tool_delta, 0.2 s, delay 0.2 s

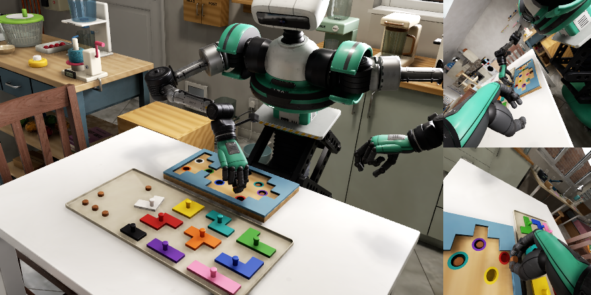R 64 675 1069, 0 100 0, 39 0 -92, 11, tips 15 33 124, 24 57 126, 6 61 125, -10 40 63, -22 39 57. L 413 573 1010, -26 96 10, 89 28 -37, 26, tips 15 -26 124, 23 -67 125, 6 -67 125, -10 -40 67, -21 -39 60. Base. Camera 737, 1 46 89, 100 -3 0

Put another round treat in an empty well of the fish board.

R512504510500500500489t500503499i500499500m500499500r499500501l500500500 L500500500500500500501t500500500i500500500m500500500r500500500l500500500 B500500500
